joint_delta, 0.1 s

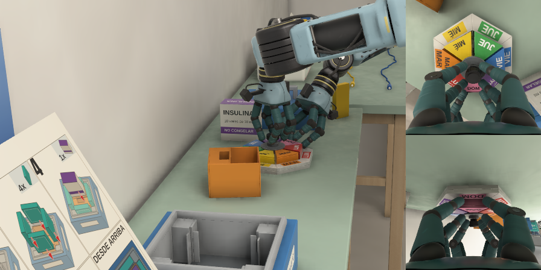R joints 74 32 -102 84 -72 31 46, 516 5 43, 13 67 -73, -98 19 0, 30, tips 19 -23 131, 19 23 131, -19 23 131, -19 -23 131. L joints 74 20 -87 74 -104 83 42, 529 74 63, 0 -1 -100, 98 -20 0, 19, tips 18 17 131, 19 -18 131, -19 -18 131, -19 17 131. Torso joints 770. Base. Camera -383 1301 545, 65 -70 -30, -74 -67 -4

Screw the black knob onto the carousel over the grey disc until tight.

R496499500496501499496501t499500500i500500501m500500500r500500500 L485495524494483517889501t500500500i500500500m500500500r500500499 B500500500
